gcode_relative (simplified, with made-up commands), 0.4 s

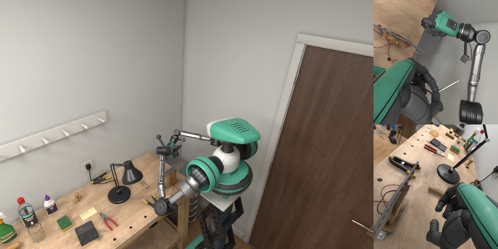R 526 -14 176, -16 10 -98, 9 99 9, 6, tips 17 32 106, 18 63 108, 6 43 74, -10 40 66, -22 39 59. L 350 36 417, -16 -98 -9, -54 1 84, 0, tips 17 -39 106, 19 -52 108, 7 -45 63, -10 -43 56, -22 -42 51. Base. Camera -566 968 1406, 58 -62 -52, -72 -70 3

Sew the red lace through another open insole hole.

T1 G91 G1 X-14.1 Y5.6 Z-4.8 A0.0 B0.0 C1.4 S6.4
T2 G91 G1 X-6.7 Y-7.7 Z-87.8 A9.8 B11.0 C6.9 S0.0
